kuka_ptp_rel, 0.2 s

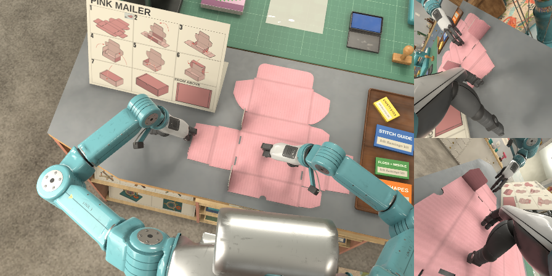R joints 64 32 -65 112 60 -64 -14, 469 -30 17, 22 -2 -98, 17 98 2, 71, tips 13 3 124, 20 89 125, 4 89 125. L joints 54 65 -46 110 82 -74 -48, 467 308 27, 16 27 -95, -18 95 24, 96, tips 15 12 123, 21 -101 126, 4 -106 125. Torso joints 263. Base. Camera -19 97 1283, 37 8 -93, 22 -97 1

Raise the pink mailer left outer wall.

R: PTP_REL {A1 0.01, A2 -0.03, A3 0.00, A4 -0.13, A5 0.07, A6 0.03, A7 -0.10}
R: GRIP(68.1)
L: PTP_REL {A1 0.12, A2 -0.76, A3 -0.30, A4 -0.08, A5 -0.66, A6 -0.08, A7 0.54}
